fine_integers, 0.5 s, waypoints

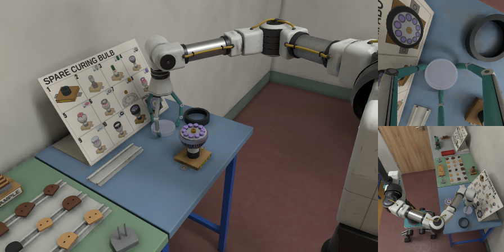R 675 -172 14, 0 0 -100, -99 13 0, 86, tips 0 -49 200, 43 25 200, -43 25 200. Base. Camera 100 528 644, 45 -69 -57, -83 -55 0
67470,-17160,1433,-20729,23605,-15,8603,0,-4852,19960,4313,2524,19982,-4300,2504,19983,0,0,0

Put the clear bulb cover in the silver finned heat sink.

64734,-16048,9844,-21479,22900,1,7096,0,-4622,19877,3925,2335,19891,-3976,2360,19945,13,2,2
